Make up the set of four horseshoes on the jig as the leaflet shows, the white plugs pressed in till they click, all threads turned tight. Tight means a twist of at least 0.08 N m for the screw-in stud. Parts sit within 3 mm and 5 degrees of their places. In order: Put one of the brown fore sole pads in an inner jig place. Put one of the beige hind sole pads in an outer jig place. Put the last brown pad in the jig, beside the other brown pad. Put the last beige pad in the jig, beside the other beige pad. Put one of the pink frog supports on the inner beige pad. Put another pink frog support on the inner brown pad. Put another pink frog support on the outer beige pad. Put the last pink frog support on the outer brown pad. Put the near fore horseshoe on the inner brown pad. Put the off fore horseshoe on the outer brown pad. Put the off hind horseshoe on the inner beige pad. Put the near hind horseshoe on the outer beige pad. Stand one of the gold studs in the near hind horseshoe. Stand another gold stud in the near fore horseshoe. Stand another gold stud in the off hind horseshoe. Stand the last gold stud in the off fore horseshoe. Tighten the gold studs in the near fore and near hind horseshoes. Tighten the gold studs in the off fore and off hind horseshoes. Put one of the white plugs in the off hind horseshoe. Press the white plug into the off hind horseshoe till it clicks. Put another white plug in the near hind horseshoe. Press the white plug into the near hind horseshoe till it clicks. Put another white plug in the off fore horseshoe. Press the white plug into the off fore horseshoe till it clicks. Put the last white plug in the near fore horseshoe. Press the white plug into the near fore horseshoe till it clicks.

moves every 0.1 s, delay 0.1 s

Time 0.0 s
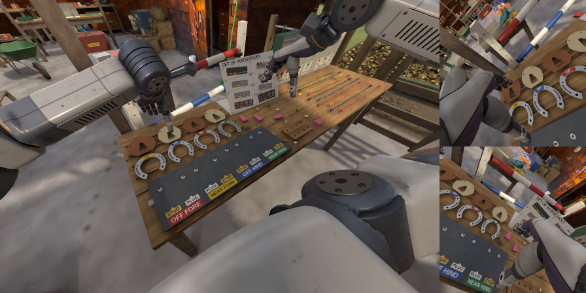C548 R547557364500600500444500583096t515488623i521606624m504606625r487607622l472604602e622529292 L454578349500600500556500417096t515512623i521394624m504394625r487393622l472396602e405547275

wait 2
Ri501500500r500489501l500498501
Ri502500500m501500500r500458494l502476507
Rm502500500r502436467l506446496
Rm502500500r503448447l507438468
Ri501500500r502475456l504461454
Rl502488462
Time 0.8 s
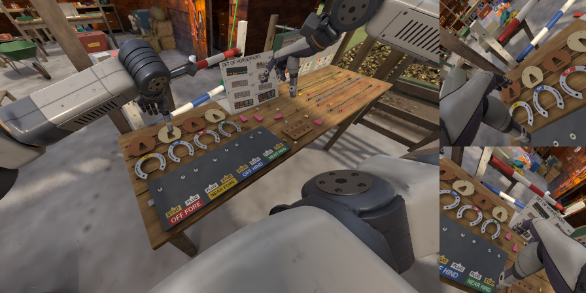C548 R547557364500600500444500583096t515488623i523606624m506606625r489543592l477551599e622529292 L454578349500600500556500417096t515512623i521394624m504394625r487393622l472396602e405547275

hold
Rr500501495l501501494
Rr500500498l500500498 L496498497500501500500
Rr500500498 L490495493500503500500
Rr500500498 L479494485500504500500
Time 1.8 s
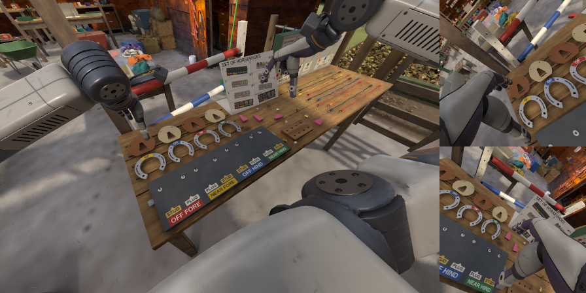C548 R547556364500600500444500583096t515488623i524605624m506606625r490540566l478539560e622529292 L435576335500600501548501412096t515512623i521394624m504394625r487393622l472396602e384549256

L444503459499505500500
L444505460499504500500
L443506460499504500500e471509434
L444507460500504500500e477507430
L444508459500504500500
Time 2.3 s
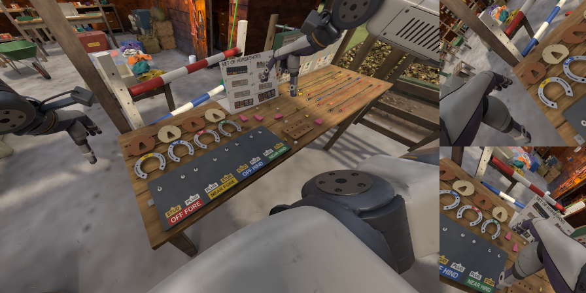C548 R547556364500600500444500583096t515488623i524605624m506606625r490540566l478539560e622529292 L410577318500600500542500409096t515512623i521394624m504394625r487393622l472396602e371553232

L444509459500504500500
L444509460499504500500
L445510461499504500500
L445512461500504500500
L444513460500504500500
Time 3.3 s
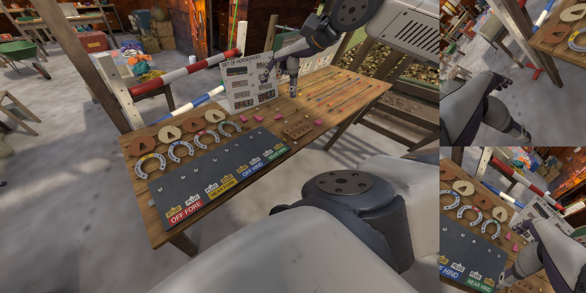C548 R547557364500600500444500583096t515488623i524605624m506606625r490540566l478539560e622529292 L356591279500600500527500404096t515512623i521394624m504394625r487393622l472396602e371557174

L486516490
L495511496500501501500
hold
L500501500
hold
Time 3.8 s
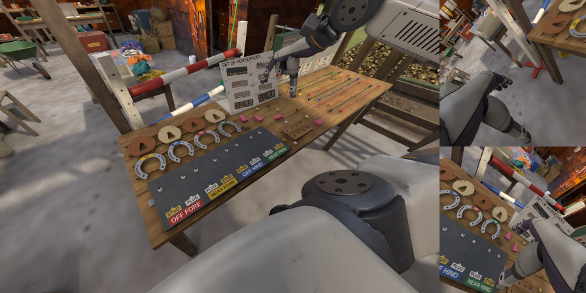C548 R547557364500600500444500583096t515488623i524605624m506606625r490540566l478539560e622529292 L351596275500600500524500403096t515512623i521394624m504394625r487393622l472396602e372557171

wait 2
R499502501
R498506504e499506507
R495512508499500500500e499512513
R492518512e496517521
R489524515498500500500e495523526
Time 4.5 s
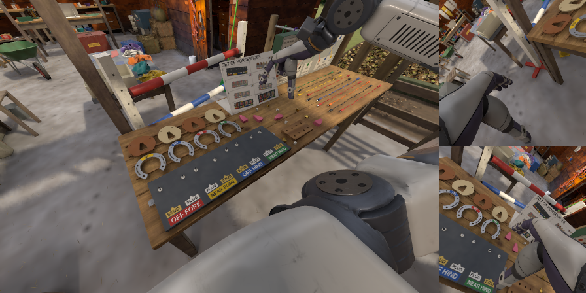C548 R546559365500600499444500583096t515488623i524605624m506606625r490540566l478539560e622531294 L351596275500600500524500403096t515512623i521394624m504394625r487393622l472396602e372557171

R484529517498500500500e492529532
R479533519498500499500e489533536
R473537519e484537539
R467539519499501499500
R461540517
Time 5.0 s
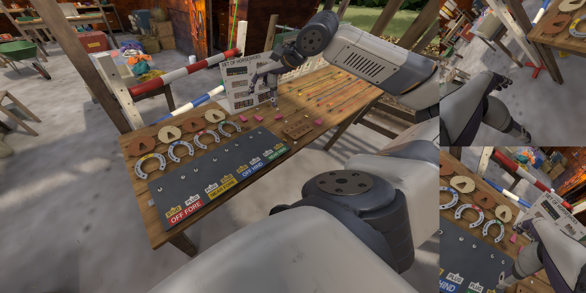C548 R538573373501600496444504583096t515488623i524605624m506606625r490540566l478539560e617544310 L351596275500600500524500403096t515512623i521394624m504394625r487393622l472396602e372557171

R456540514e471542538
R453539511
R450535507501499500500
R449532504
R450527501502499500500
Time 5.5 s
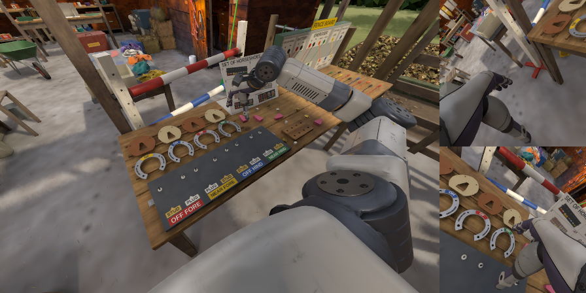C548 R514593380501600496444504583096t515488623i524605624m506606625r490540566l478539560e598569330 L351596275500600500524500403096t515512623i521394624m504394625r487393622l472396602e372557171

R453523498
R457518496503500501500
R464514495
R471510495502500501500
R480506496e482513505
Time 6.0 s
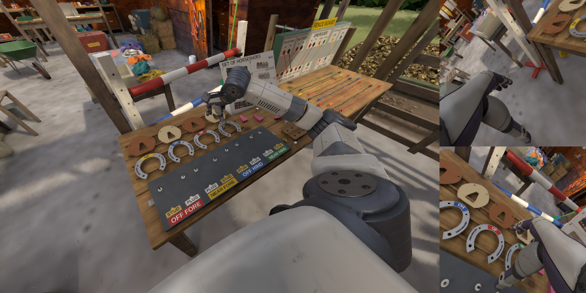C548 R493603379500600499444501583096t515488623i524605624m506606625r490540566l478539560e583579338 L351596275500600500524500403096t515512623i521394624m504394625r487393622l472396602e372557171

R488503498
R496502499501500500500
hold
hold
hold
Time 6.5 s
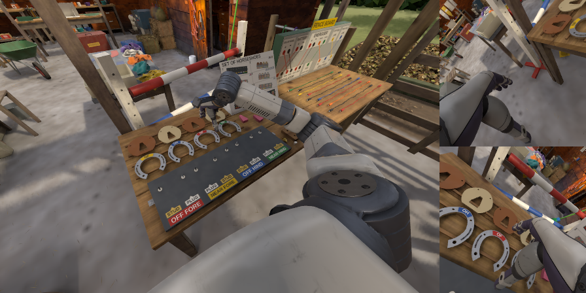C548 R489604378500600500444500583096t515488623i524605624m506606625r490540566l478539560e580582338 L351596275500600500524500403096t515512623i521394624m504394625r487393622l472396602e372557171

R495499507t500502501i500497501m500498500
R489499516t500512501i500486501m500488500
R481503528t500511501
R474510538t500507501i500494500m500488500
R467518547t500505500i500498500m500495500
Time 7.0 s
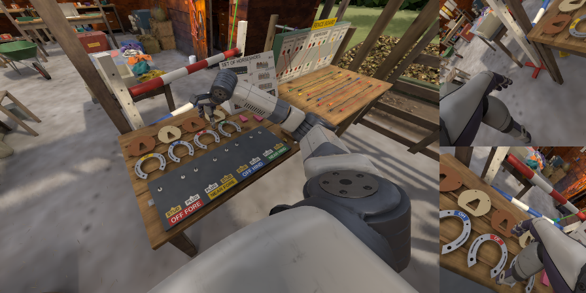C548 R486604383500600500444500583083t515497624i524593626m506597625r490540566l478539560e575583340 L351596275500600500524500403096t515512623i521394624m504394625r487393622l472396602e372557171

R464523553t500505501i500498500m500499500
R463526554t500519500i499490500m500494499r500500498l501500498
R463528554500500501500t500505500i500499500m500497500r501500500l501500500
R465531551t501516499i500493500m500490499r500500498l500500498
R468533548t500491499i501505499m500503500r500500501l500500501
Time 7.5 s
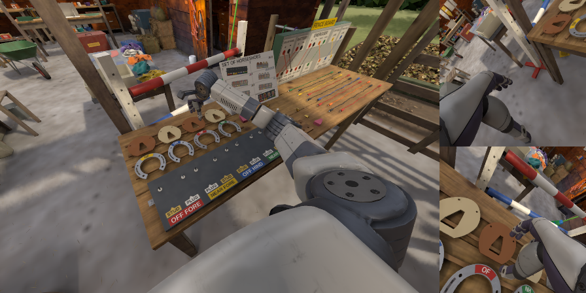C548 R467617410500600498444501583062t515511625i523588626m506588625r490540565l479539559e545585345 L351596275500600500524500403096t515512623i521394624m504394625r487393622l472396602e372557171

R473533539
R479531529i500505500
R488524517
R495517509
R499509504501500500500
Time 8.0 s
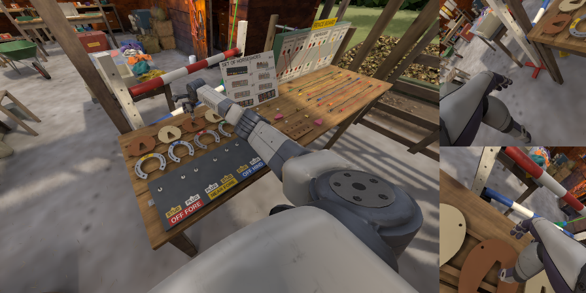C548 R457630425500600498444501583073t515503624i524591625m506591625r490540566l479539560e526582344 L351596275500600500524500403096t515512623i521394624m504394625r487393622l472396602e373557171

R500504502
hold
hold
hold
R500501500
R500504500501500500500
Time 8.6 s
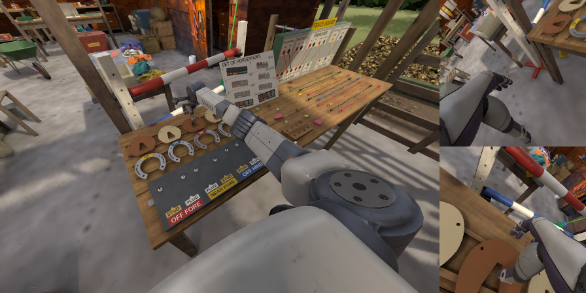C548 R457632426500600499444500583073t515502624i524591626m506591625r490540566l479539560e524582344 L351596275500600500524500403096t515512623i521394624m504394625r487393622l472396602e372557171

R499506500
R499507501
R499506501
R499506500
R500506500
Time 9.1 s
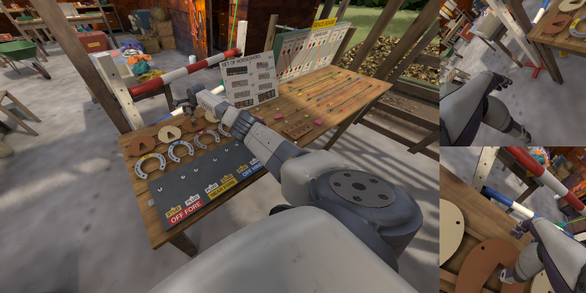C548 R456635426500600500444500583073t515502624i524591626m506591625r490540566l479539560e524582343 L351596275500600500524500403096t515512623i521394624m504394625r487393622l472396602e372557171

R500507500
R500507500
R500507500
R500507500
R500506500
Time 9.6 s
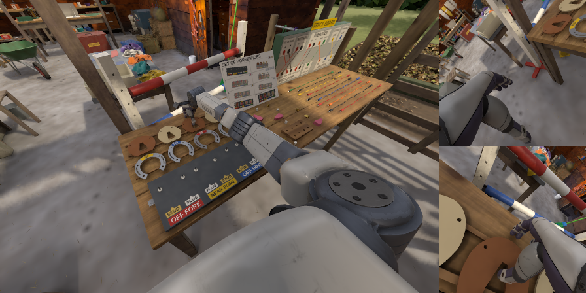C548 R456638426500600500444500583073t515502624i524591626m506591625r490540566l479539560e522583343 L351596275500600500524500403096t515512623i521394624m504394625r487393622l472396602e372557171

R500506500
R500505500
R500500500m500500501
hold
hold
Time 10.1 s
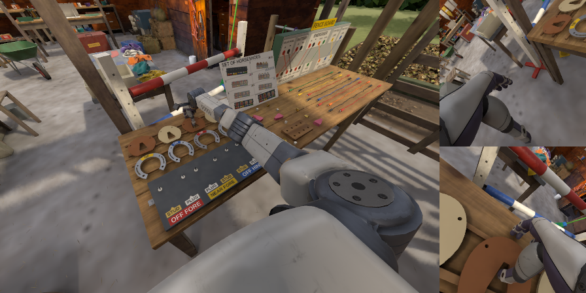C548 R456639426500600500444500583073t515502624i524591626m506591625r490540566l479539560e521584343 L351596275500600500524500403096t515512623i521394624m504394625r487393622l472396602e372557172

hold
Rm501501500
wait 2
R500500500
R500499500t500506500i500496500m500495500
hold
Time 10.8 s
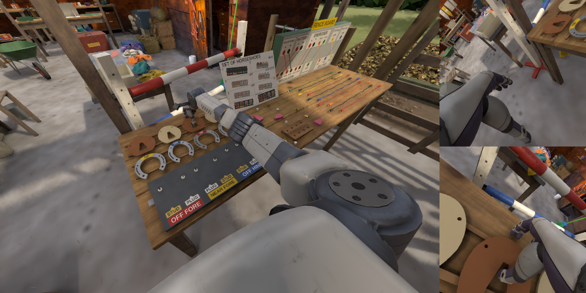C548 R456639426500600500444500583073t515502624i524591626m507591625r490540566l479539560e522584342 L351596275500600500524500403096t515512623i521394624m504394625r487393622l472396602e372557171

R500499500t500506500i500496500
R500499500t500506500i500496500m500495500
Rt500505500i500496500m500495500
Rt500505500i500496500m500495500
Rt500504500i500496500m500495500
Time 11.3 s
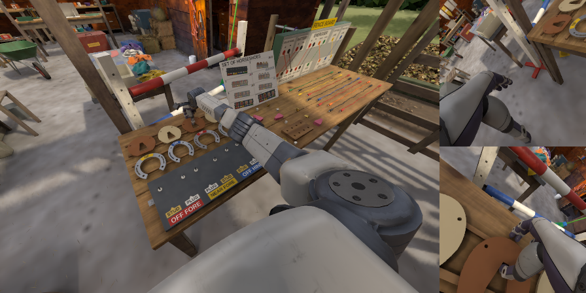C548 R456639426500600500444500583056t515511624i523584626m507583625r490540566l479539560e522584343 L351596275500600500524500403096t515512623i521394624m504394625r487393622l472396602e372557171

Rt500504500i500495500m500495500
Rt500504500i500495500m500495500
Rt500504500i500495500m500495500
Rt500504500i500495500m500495500
Rt500499500i500495500m499500500
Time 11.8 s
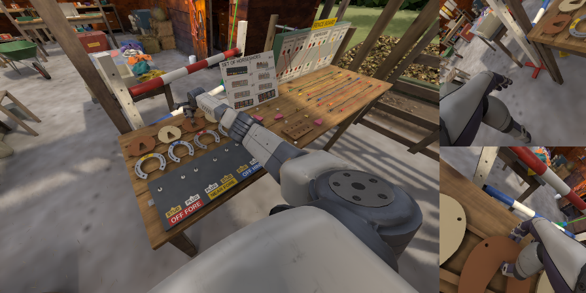C548 R456638426500600500444500583045t515516624i523577626m507576625r490540566l479539560e522583343 L351596275500600500524500403096t515512623i521394624m504394625r487393622l472396602e372557171

Rt499500500i500499500m500499500
Rt500507499i500498499m500497499r500500499l500500499
Rt501516498i500495499m500493498r500500497l500500497
Rt501519497i499492499m500491498l501500497
R500499500i499492499r500500497
R500494500t501518497i499491499m500490498r500500497l501501498
R500487499l501501498
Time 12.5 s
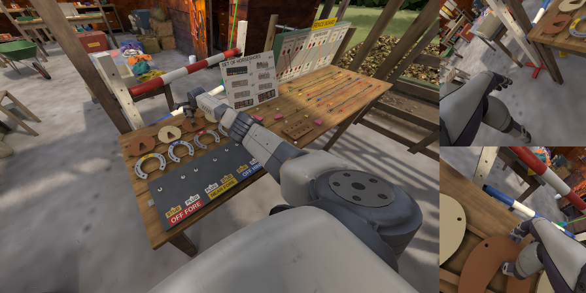C548 R456638426500600500444500583042t515517624i524575625m506575625r490540563l479539557e522583343 L351596275500600500524500403096t515512623i521394624m504394625r487393622l472396602e372557171

R503480491r500500497l500500498
R507477481r500500497l500500498
R513480466
R516484454r500501497l500501498
R520488444
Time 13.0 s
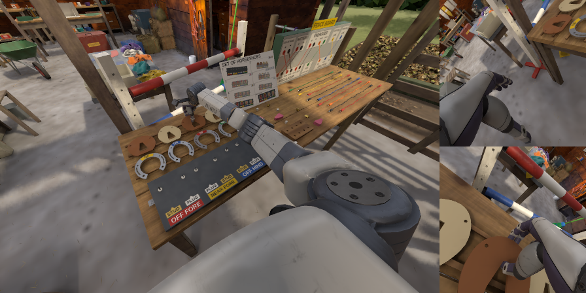C548 R459630420500600501444499583042t515517624i524575626m506574626r490540559l479540554e534587344 L351596275500600500524500403096t515512623i521394624m504394625r487393622l472396602e372557171

R521490437
R523493433r499501499l500501499e551512490
R523495431e547508489
R523497432e543506488
R523499432t502518496r500502499e538505487
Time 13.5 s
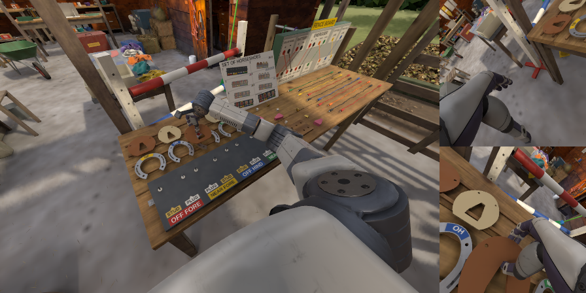C548 R469626390500600501444499583042t515517624i524575626m506574626r490541557l478541552e559594339 L351596275500600500524500403096t515512623i521394624m504394625r487393622l472396602e372557171

R522501434
R522503435
R520505442
R517506451
R512507464
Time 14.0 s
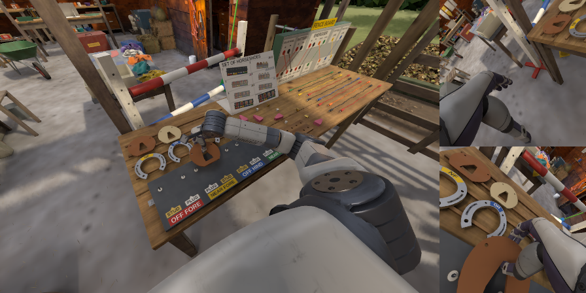C548 R479626359499600501444499583042t516517624i524575626m506574626r490543556l478541551e575597333 L351596275500600500524500403096t515512623i521394624m504394625r487393622l472396602e372557171

R507507477
R503506489
R501503496
hold
hold
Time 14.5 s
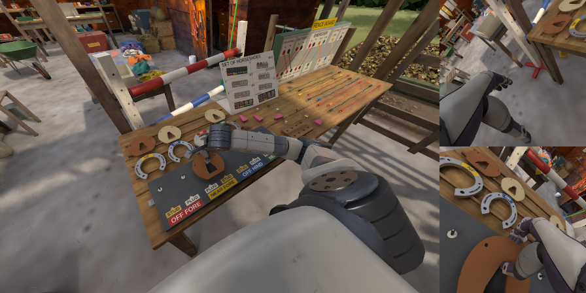C548 R483629348500600500444500583042t516517624i524575626m506574626r490543556l478541551e579599330 L351596275500600500524500403096t515512623i521394624m504394625r487393622l472396602e372557171

hold
R500500500499499500500
R500500499
R501501499
R501504499
R500506499
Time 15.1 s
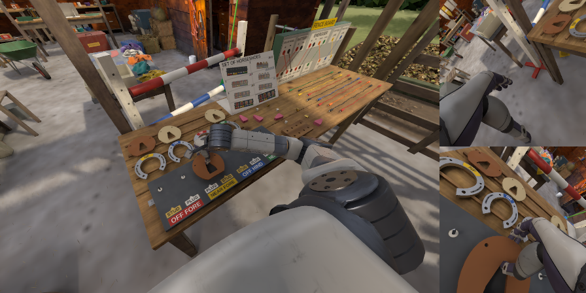C548 R483629348500600499443500582042t516517624i524575626m506574626r490543556l478541551e579598330 L351596275500600500524500403096t515512623i521394624m504394625r487393622l472396602e372557171

R500507500
R500506500
R500506500
R500506500
R500507499
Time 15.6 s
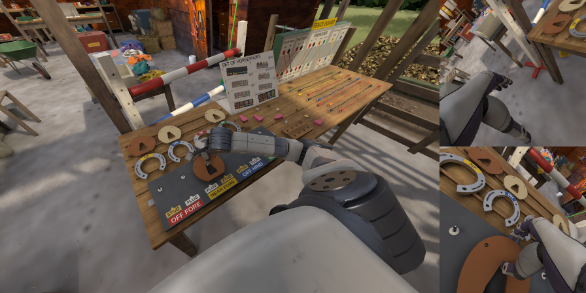C548 R483632348500600499443500582042t516517624i524575626m506574626r490543556l478541551e580599329 L351596275500600500524500403096t515512623i521394624m504394625r487393622l472396602e372557171

R500507500
R500506500
R500506500
R500506500
R500500500
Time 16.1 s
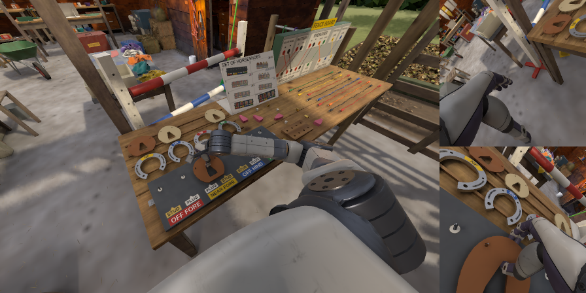C548 R483635348499600500443500582042t516517624i524575626m506574625r490543556l478541551e580600328 L351596275500600500524500403096t515512623i521394624m504394625r487393622l472396602e372557171

hold
hold
hold
hold
R500500500
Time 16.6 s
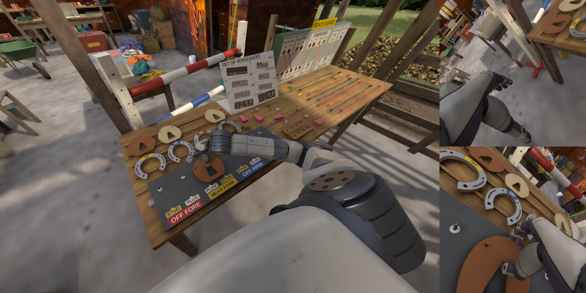C548 R483634347500600499443500582042t516517624i524575626m506574625r490543556l478541551e580600328 L351596275500600500524500403096t515512623i521394624m504394625r487393622l472396602e372557171

Rt500510499i499495499m500495499
Rt500501500i500499500m500499500
Rt500498500i500502500m500502500
Rt500496500i500504500m500504500
Rt500492500i500510500m500511500r500499502l500499501
Rt499491500i500510500m500512500r500497503
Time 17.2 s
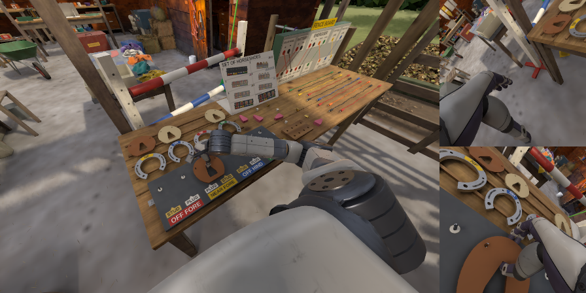C548 R483634347500600499443500582048t516514624i524578626m506577625r490543556l478541551e580600328 L351596275500600500524500403096t515512623i521394624m504394625r487393622l472396602e372557171

Rt499495500i500506500m500511500r500498506l501498505
Rt499499500m500507499r500500505l500500504
R500497500r500500504l500499503
R500491500t500501500m499500500l500500502
R500484500t500495500i500506499m500502500r500500502
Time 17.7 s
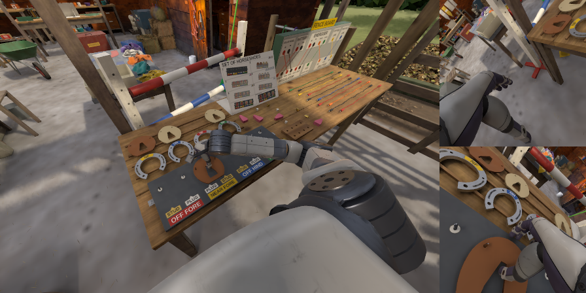C548 R483634347500600499443501582065t515508624i524586626m507590625r490541562l478540556e580600328 L351596275500600500524500403096t515512623i521394624m504394625r487393622l472396602e372557171

R500479500i500506500m500502501r500500502l501500502
R500479500r500500502
R500483500i500501500l500500502
R500490500501501500500r500499501l500500501
Rl500500501
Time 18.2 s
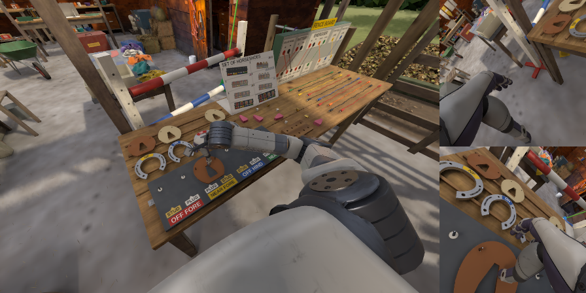C548 R483626348500600499443500582073t515503624i524592626m506592626r490541565l479539558e579598331 L351596275500600500524500403096t515512623i521394624m504394625r487393622l472396602e372557171

hold
R500500500
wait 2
B500495500
B500485500
B500472500
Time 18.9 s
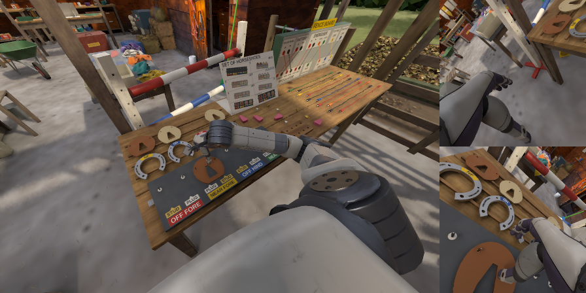C548 R483624348500600500444500583073t515503624i524591625m506592626r490540566l478539559e579598332 L351596275500600501524500403096t515512623i521394624m504394625r487393622l472396602e374557172

B501460501
B501450501
B500443501
B500437500
B501433500
